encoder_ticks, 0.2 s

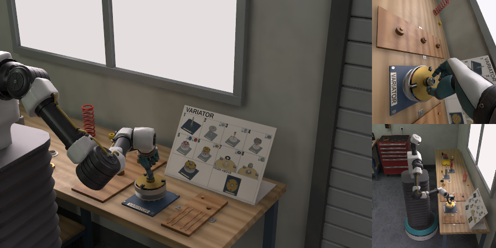R joints -23 54 118 50 -46 -25, 370 -369 119, 16 -18 -97, 74 67 0, 18, tips 16 24 124, 15 70 126, 6 43 74, -10 40 66, -21 39 59. Torso joints 439. Base. Camera -1043 -1230 1028, 82 41 -40, 45 -89 0
1789,2661,3394,2613,1524,1766,18,16,24,124,15,70,126,6,43,74,-10,40,66,-21,39,59,439,0,0,2048

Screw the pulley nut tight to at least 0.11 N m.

1818,2732,3347,2884,1520,1409,17,15,23,124,15,70,125,6,43,74,-10,41,66,-21,39,59,439,0,0,2048
